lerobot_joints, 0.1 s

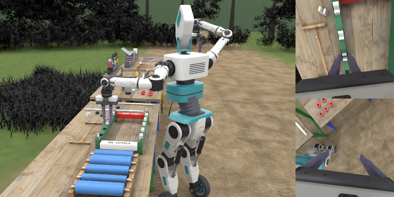R joints 9 130 18 97 -45 108 -162, 310 -403 427, 0 0 -100, 0 -100 0, 128. L joints 97 136 -95 98 85 -90 -82, 69 670 90, 0 0 -100, -70 -71 0, 29. Torso joints 373. Base. Camera -1280 1467 721, 73 -61 -29, -64 -77 1
{"right_j1.pos": 8.8, "right_j2.pos": 129.6, "right_j3.pos": 18.4, "right_j4.pos": 96.9, "right_j5.pos": -45.1, "right_j6.pos": 107.9, "right_j7.pos": -162.1, "right_grip.pos": 100, "left_j1.pos": 96.7, "left_j2.pos": 135.9, "left_j3.pos": -95.5, "left_j4.pos": 98.2, "left_j5.pos": 85.0, "left_j6.pos": -89.7, "left_j7.pos": -81.9, "left_grip.pos": 23, "t1.pos": 372.7, "forward.pos": 0.0, "left.pos": 0.0, "turn_left.pos": 0.0}

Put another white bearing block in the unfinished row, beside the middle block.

{"right_j1.pos": 8.8, "right_j2.pos": 129.6, "right_j3.pos": 18.3, "right_j4.pos": 96.9, "right_j5.pos": -45.1, "right_j6.pos": 107.9, "right_j7.pos": -162.2, "right_grip.pos": 100, "left_j1.pos": 95.6, "left_j2.pos": 135.2, "left_j3.pos": -92.8, "left_j4.pos": 98.6, "left_j5.pos": 86.1, "left_j6.pos": -91.6, "left_j7.pos": -81.4, "left_grip.pos": 23, "t1.pos": 372.8, "forward.pos": 0.0, "left.pos": 0.0, "turn_left.pos": 0.0}
